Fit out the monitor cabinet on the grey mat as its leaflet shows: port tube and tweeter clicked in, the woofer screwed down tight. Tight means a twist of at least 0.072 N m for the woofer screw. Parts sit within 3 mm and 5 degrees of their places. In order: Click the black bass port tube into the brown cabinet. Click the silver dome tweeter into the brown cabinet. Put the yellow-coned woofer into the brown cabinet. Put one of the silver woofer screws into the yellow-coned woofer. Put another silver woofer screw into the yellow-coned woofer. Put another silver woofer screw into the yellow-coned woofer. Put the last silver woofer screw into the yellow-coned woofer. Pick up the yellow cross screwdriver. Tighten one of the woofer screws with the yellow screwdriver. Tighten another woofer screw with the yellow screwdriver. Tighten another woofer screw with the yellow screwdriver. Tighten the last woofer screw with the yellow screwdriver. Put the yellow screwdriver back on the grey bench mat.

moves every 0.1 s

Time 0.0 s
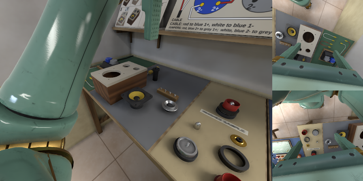C535 R517503277500600500422500563110e550478220 L455499363499600500423499563110e487481309 E550535

R500499499 L500499499500500500460
R503503496500503500500 L504506501501500499460
R510508492500508501500 L510516504502500498463
R521517484498513503500 L521529509503501498500
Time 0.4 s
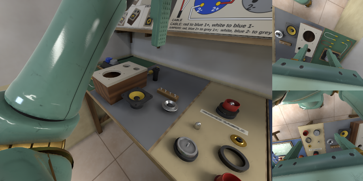C535 R520506275499600499427500568110e554479220 L458504364501600502423500563064e490483310 E550535

R532525475496518505500 L532541513504502498500
R539529467495521507500 L541547516505502498500
R541529462494521508500 L545547518505502498500
R541527459493521507500 L548543519505502498500
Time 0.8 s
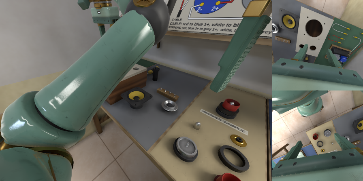C535 R536518261488599494450499587110e579489212 L475524372504600508425498566064e505499312 E550535

R541525458493520505500e548531465 L551540520505502498500
R541522456495520501500 L555535520505502497500
R541521454497519497500 L557531521504503496500
R539519452499519494500 L559525522503503496500
